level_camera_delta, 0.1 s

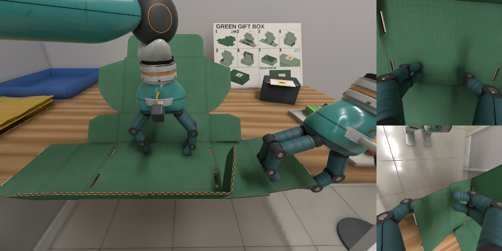R 160 220 195, -44 90 0, -90 -44 0, 47, tips 0 -33 130, 12 32 131, -12 31 130. L -48 222 291, 1 100 1, -100 1 -2, 69, tips 0 44 144, 12 -44 146, -12 -42 146. Base. Head 0 30. Camera 240, 0 50 87, 100 0 0

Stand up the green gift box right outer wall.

R483464511500500484499t500500500i500500500m500500500 L499510498500500501496t500496500i500498502m500500499 B500500500
